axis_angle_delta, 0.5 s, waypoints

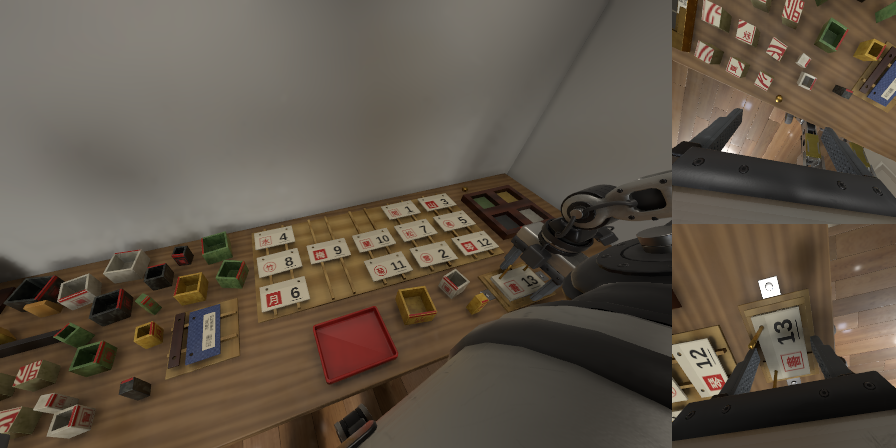R 145 -537 29, 0 0 -100, -98 22 0, 71. L 300 312 154, 0 0 -100, 0 -100 0, 110. Base. Head -31 45. Camera 110 -42 486, 60 -36 -71, -52 -86 0

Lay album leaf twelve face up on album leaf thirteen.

right position: 0.4 -0.1 3.2
base: 0.0 0.0 0.0
